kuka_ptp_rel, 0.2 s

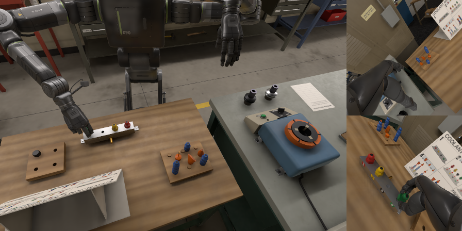R joints 96 56 -122 106 -111 27 -155, 470 -214 917, -1 0 -100, 79 61 0, 20, tips 15 30 124, 23 64 125, 6 65 125, -10 43 56, -22 42 51. L joints 105 86 -65 128 91 -93 41, 335 351 1223, 0 0 -100, -100 0 0, 96, tips 15 12 123, 21 -106 124, 4 -106 125, -13 -107 122, -28 -104 102. Torso joints 361. Base. Camera 967 97 1640, -62 9 -78, 7 100 6

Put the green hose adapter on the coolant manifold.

R: PTP_REL {A1 -0.99, A2 -0.03, A3 0.30, A4 0.12, A5 -2.46, A6 -0.32, A7 1.66}
R: GRIP(4.4)
